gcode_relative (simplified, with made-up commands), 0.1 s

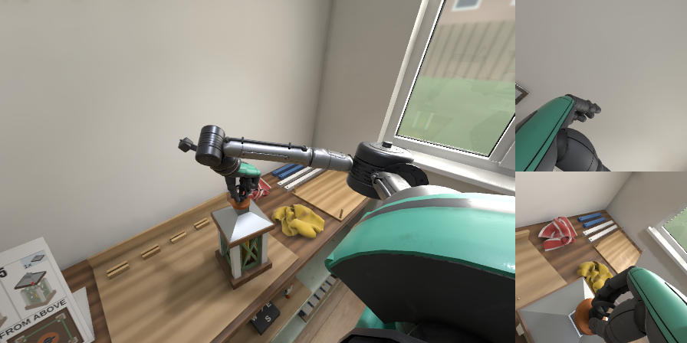R 443 -356 304, 0 -1 -100, 25 -97 1, 13, tips 15 32 125, 23 59 125, 6 60 126, -10 43 56, -22 41 51. L 465 295 644, 22 -97 2, -97 -22 -9, 96, tips 15 12 123, 21 -106 124, 4 -106 125, -13 -107 122, -28 -104 102. Base. Head -44 30. Camera 69 -63 657, 62 -60 -50, -69 -72 1

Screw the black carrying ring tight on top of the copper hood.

T1 G91 G1 X0.3 Y0.0 Z0.0 A0.0 B0.0 C0.5 S0.0
T1 M100 (thumb) -1.0 -11.0 2.0
T1 M100 (index) 0.1 4.0 1.0
T1 M100 (middle) 0.0 6.0 3.0
